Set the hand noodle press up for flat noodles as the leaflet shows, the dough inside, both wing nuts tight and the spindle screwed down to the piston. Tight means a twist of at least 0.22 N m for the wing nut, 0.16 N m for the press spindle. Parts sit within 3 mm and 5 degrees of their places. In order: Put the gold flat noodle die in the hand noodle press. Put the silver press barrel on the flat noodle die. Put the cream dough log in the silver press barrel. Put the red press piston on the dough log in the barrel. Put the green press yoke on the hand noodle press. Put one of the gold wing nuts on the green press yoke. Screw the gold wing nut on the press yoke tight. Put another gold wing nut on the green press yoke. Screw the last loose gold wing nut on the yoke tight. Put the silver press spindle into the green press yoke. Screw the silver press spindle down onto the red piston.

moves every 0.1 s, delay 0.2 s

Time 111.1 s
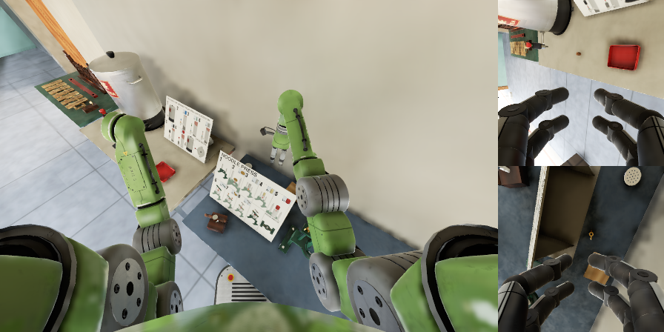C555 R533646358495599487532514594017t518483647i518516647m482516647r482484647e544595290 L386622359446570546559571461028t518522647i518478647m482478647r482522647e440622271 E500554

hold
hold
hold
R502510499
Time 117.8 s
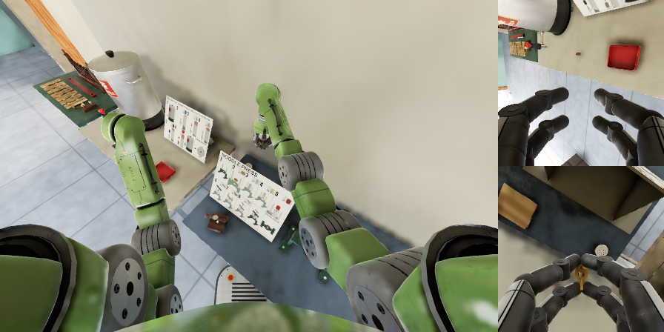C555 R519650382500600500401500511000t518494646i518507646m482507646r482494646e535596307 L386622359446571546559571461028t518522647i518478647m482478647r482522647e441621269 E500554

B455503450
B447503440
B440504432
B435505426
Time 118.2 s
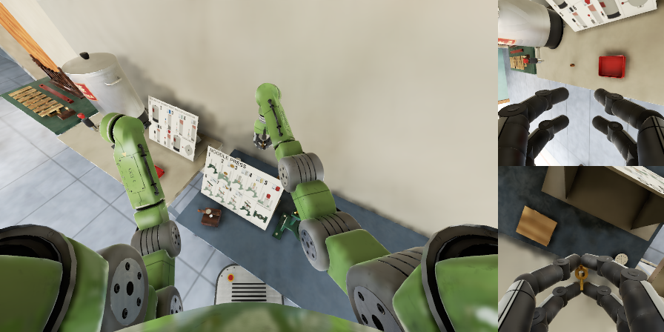C555 R519650381500600500401500511000t518494646i518507646m482507646r482494646e534596308 L386622357446571546559571461028t518522647i518478647m482478647r482522647e440621268 E500554

B431506421
B430507420
B432506422
B436506427
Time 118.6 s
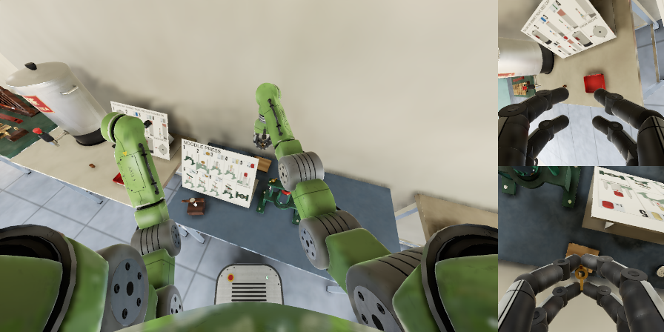C555 R519650383499600500401499511000t518494646i518507646m482507646r482494646e532596311 L386622359446570546559571461028t518522647i518478647m482478647r482522647e439621270 E500554

B440505432
B448504441
B458502451
B468501464
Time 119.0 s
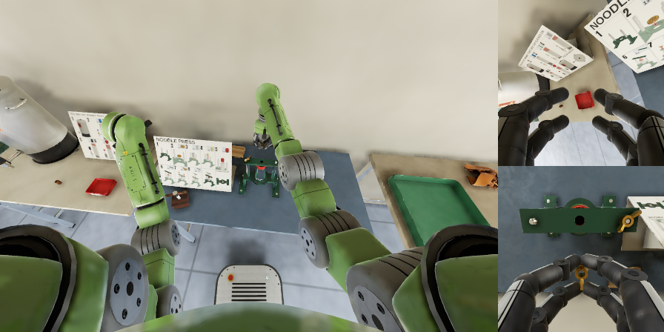C555 R519650383499600500401499510000t518494646i518507646m482507646r482494646e533596312 L386622360446570546559571461028t518522647i518478647m482478647r482522647e439621272 E500554

B479501477
B491501490
hold
hold
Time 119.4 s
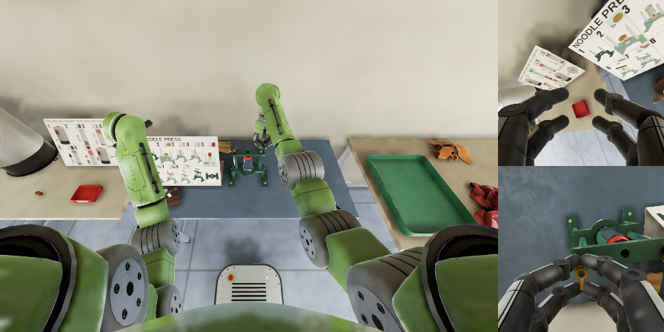C554 R519650384499600500401499511000t518494646i518507646m482507646r482494646e535596310 L386622360446570546559571461028t518522647i518478647m482478647r482522647e440621271 E500554

hold
hold
hold
hold
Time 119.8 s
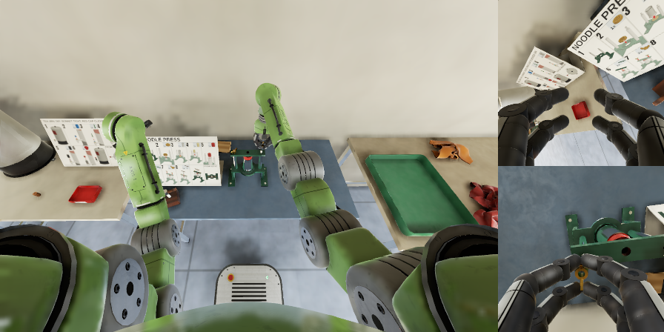C555 R520651382500600500401500511000t518494646i518507646m482507646r482494646e536596306 L386623359446571546559570461028t518522647i518478647m482478647r482522647e441621268 E500554

hold
hold
hold
hold
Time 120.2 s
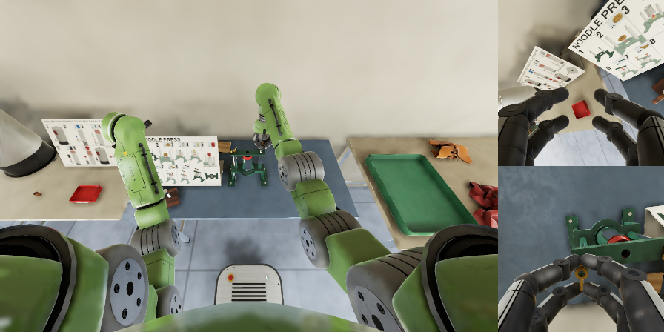C555 R519650383499600500401499510000t518494646i518507646m482507646r482494646e535596308 L386622359446570546559571461028t518522647i518478647m482478647r482522647e441621270 E500554

R499505499
R498511498
R497514499
R498512500
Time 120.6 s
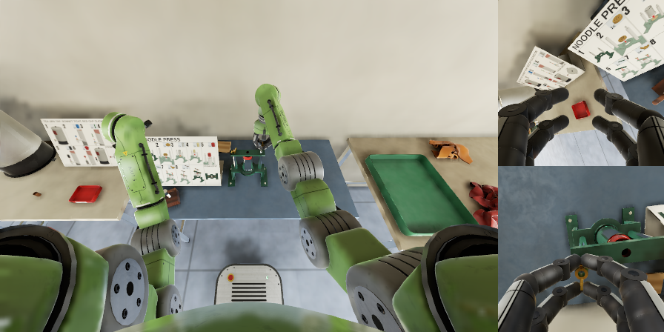C555 R519652383500600500401500511000t518494646i518507646m482507646r482494646e535596307 L386622359446571546559571461028t518522647i518478647m482478647r482522647e441621269 E500554

R499507500
hold
hold
hold
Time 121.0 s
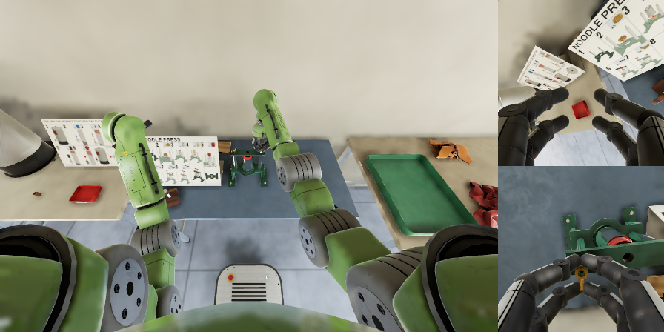C555 R518656383499600500401500510000t518494646i518507646m482507646r482494646e535598308 L386622359446571546559571461028t518522647i518478647m482478647r482522647e441621269 E500554

hold
hold
R502500498500500499500
R502500497
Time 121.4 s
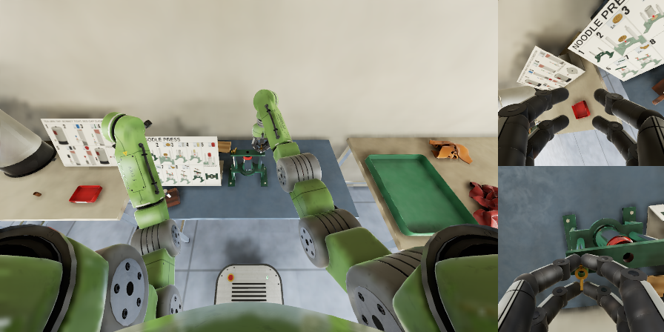C555 R518656383499600500401499510000t518494646i518507646m482507646r482494646e535598308 L386622359446571546559571461028t518522647i518478647m482478647r482522647e441621269 E500554

R501501497i500469480
R501503498
R501504498
R501504498
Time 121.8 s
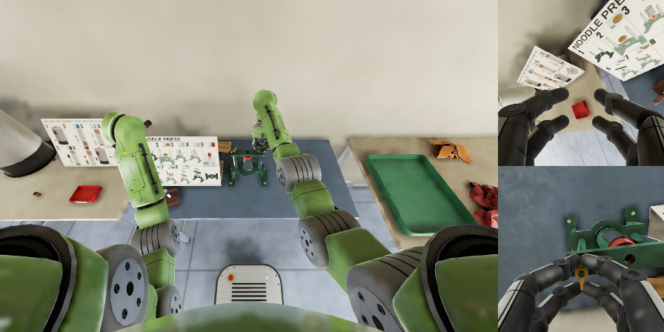C555 R518657383500600500401500510000t518494646i518507646m482507646r482494646e535599307 L386622359446571546559571461028t518522647i518478647m482478647r482522647e441621269 E500554

R501503498
hold
hold
hold
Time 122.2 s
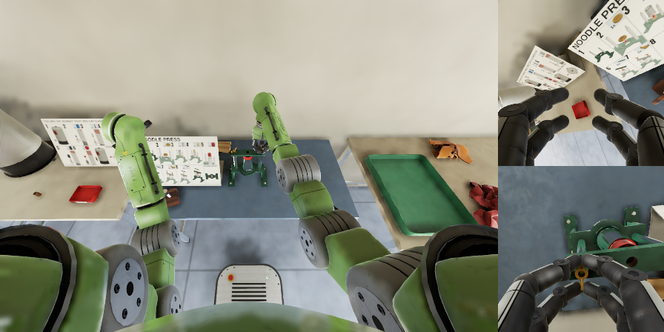C555 R518659383500600500401500510000t518494646i518507646m482508646r482494646e535600307 L386622359446571546559571461028t518522647i518478647m482478647r482522647e441621269 E500554

R502499498500503500500
R502500498500521500500
R502501499501540500500
R502502498501551500500
R502503499500553500500
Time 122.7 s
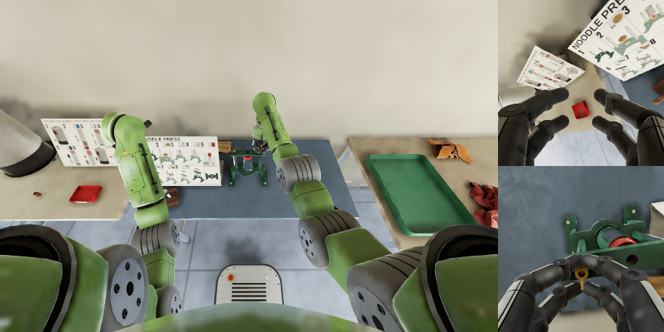C555 R518659383501600500402501521000t518494646i518507646m482508646r482494646e535599307 L386622359446571546559571461028t518522647i518478647m482478647r482522647e441621269 E500554

R502503499500553500500
R502502499500553500500
R502502499500553500500
R503502499500553500500r500528483
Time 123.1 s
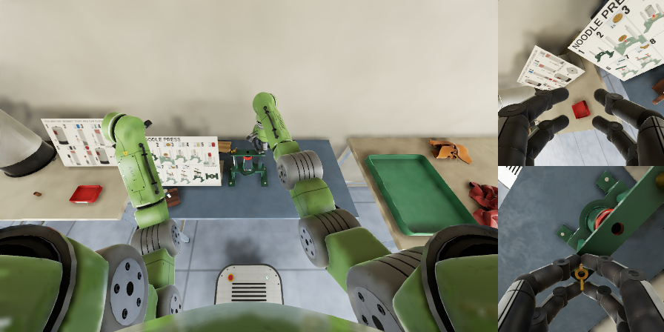C555 R518659383501600500441501581000t518494646i518507646m482508646r482494646e535595308 L386622359446570546559571461028t518522647i518478647m482478647r482522647e441621270 E500554

R503502498500553500500
R503502498500554500500
R503501498500553500500
R503501498500553500500
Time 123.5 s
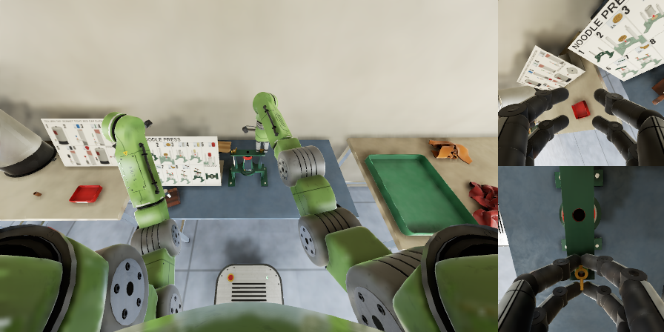C555 R518659383500600499512501599000t518494646i518507646m482508646r482494646e535591308 L386622359446571546559571461028t518522647i518478647m482478647r482522647e441621270 E500554

R503501498500553500500
R503501498500553500500
R503502498500553500500
R503502498500554500500
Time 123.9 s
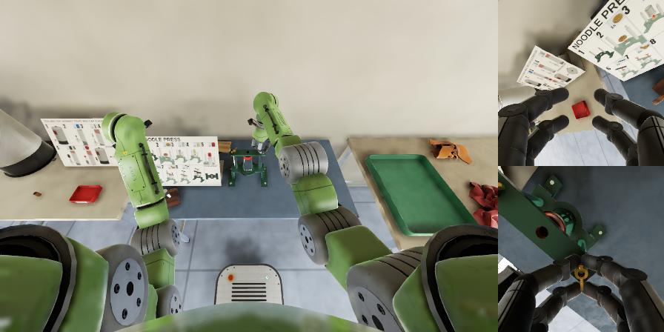C555 R518659383499600500576501565000t518493646i518507646m482508646r482494646e535588308 L386622359446571546559571461028t518522647i518478647m482478647r482522647e441621269 E500554

R503501498500553500500
R503501498499550500500
R503501497499533500500
hold
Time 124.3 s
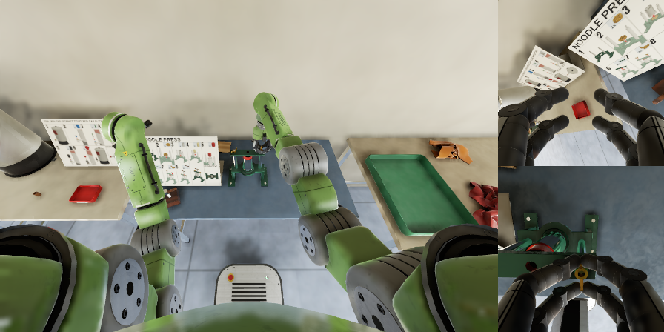C555 R518659383499600500600501495000t518493646i518507646m482507646r482494646e535588308 L386622359446571546559571461028t518522647i518478647m482478647r482522647e441621269 E500554

hold
R502501497500500499500
hold
hold
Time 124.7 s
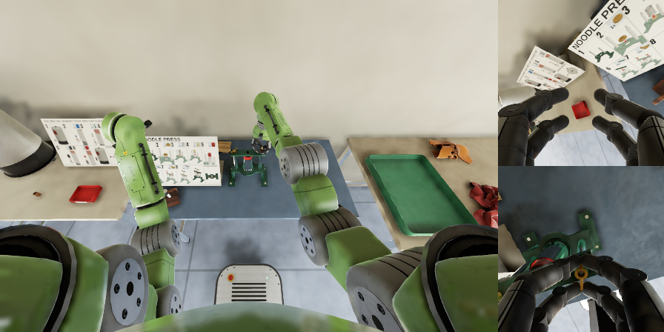C555 R518659383499600500594501467000t518493646i518507646m482507646r482494646e535588307 L386622359446571546559571461028t518522647i518478647m482478647r482522647e441621269 E500554

R501499498500500500500t500516492i500476486m500477487r500522488
Rt500506498i500491497m500492497r500508497
Rt500499500i500501500m500501500r500499500
Rt500499500i500501500m500501500r500499500
Rt500499499i500501499m500501499r500499499
Rt500498499i500502499m500502499r500499499
Rt500495500i500506500m500506500r500494500
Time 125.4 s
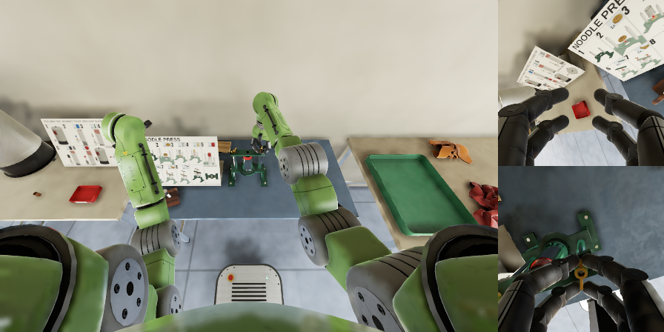C555 R518659383500600500594500466002t518491647i518509647m482509646r482491647e535588307 L386622359446571546559571461028t518522647i518478647m482478647r482522647e441621269 E500554

Rt500492500i500507500m500507500r500492500
Rt500495501m500505501
hold
R501498499
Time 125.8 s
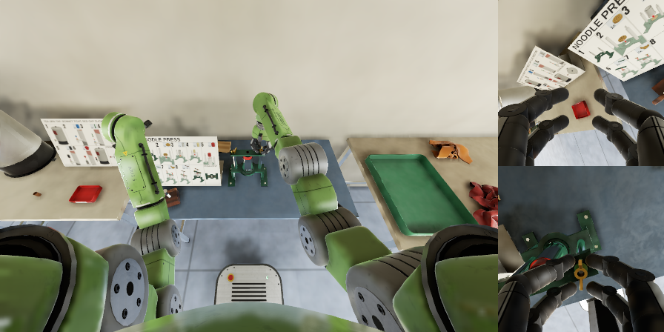C555 R518659383500600500594500466014t518485646i518514646m482515646r482486646e535588307 L386622359446571546559571461028t518522647i518478647m482478647r482522647e441621269 E500554

R502495498501500501500r500500501
R501491498502500502500e503504496
R500488498505500504500e504513490 Le499500502
R498486498508500506500
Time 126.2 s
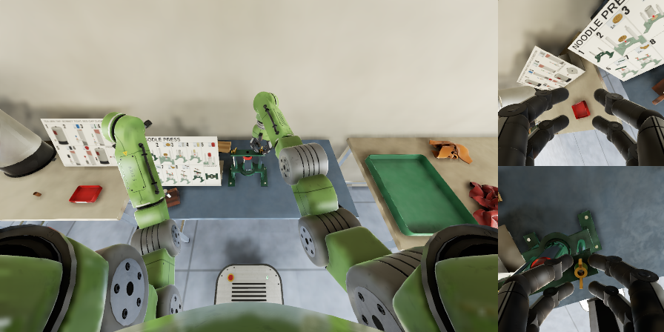C555 R518658383499600501594501466016t518484647i518516646m482516647r482483646e535588307 L386622359446571546559571461028t518522647i518478647m482478647r482522647e441621269 E500554

R496488498512500508500
R495490498514500509500
R496493498512500508500
R497495499509499507500
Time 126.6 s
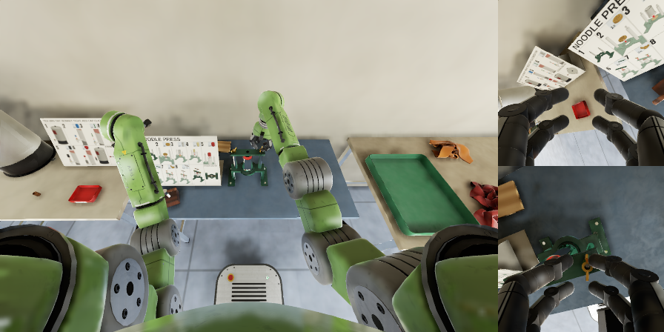C555 R516652383490598515593514467016t518484647i518516646m482516647r482483647e537593300 L386621359446571546559571461028t518522647i518478647m482478647r482522647e441620269 E500554

R499498500505499504500
R500499500
hold
hold
